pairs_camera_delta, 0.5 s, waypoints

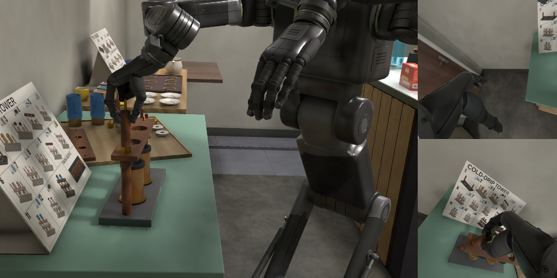R -178 -48 988, -5 95 31, -98 -11 18, 13, tips 13 32 124, 24 61 125, 6 60 124, -10 43 56, -22 42 51. L 113 -58 774, -5 95 31, 69 -20 70, 96, tips 15 12 123, 21 -106 124, 4 -106 125, -13 -107 122, -28 -104 102. Base. Camera 528, 4 -95 -31

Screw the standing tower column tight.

R: position x=-1 y=+1 z=-1 rotation rx=+1.3 ry=-22.3 rz=-7.8 grip=+7 thumb thumb_x=+0 thumb_y=-4 thumb_z=+0 index index_x=+0 index_y=+4 index_z=+0 middle middle_x=+0 middle_y=+5 middle_z=+0 ring ring_x=+0 ring_y=+0 ring_z=+0 little little_x=+0 little_y=+0 little_z=+0 | L: position x=+0 y=+1 z=-1 rotation rx=+0.0 ry=+0.0 rz=-0.1 | base forward=+0 left=+0 turn_left=+0.0
